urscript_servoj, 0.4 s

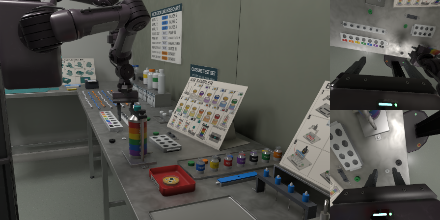R joints 104 -6 -120 90 -59 14 110, 408 76 119, 0 0 -100, -97 24 0, 42. L joints -22 138 34 113 -72 41 144, 435 272 366, 0 0 -100, 0 -100 0, 110. Torso joints 838. Base. Camera 22 -1150 454, 42 88 -23, 90 -43 1
servoj([1.8127, -0.1076, -2.0867, 1.5747, -1.0288, 0.2366, 1.9242]) # right
rq_move(157) # right
servoj([-0.3781, 2.4142, 0.5936, 1.9765, -1.2507, 0.7101, 2.5116]) # left
rq_move(0) # left
set_torso([0.838])
set_base([0.000, 0.000, 0.0000])

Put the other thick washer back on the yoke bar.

servoj([1.6034, -0.2756, -2.0911, 1.2717, -1.0700, 0.1756, 1.6574]) # right
servoj([-0.3756, 2.4183, 0.5969, 1.9740, -1.2537, 0.7164, 2.5115]) # left
set_torso([0.836])
set_base([0.000, 0.000, -0.0001])
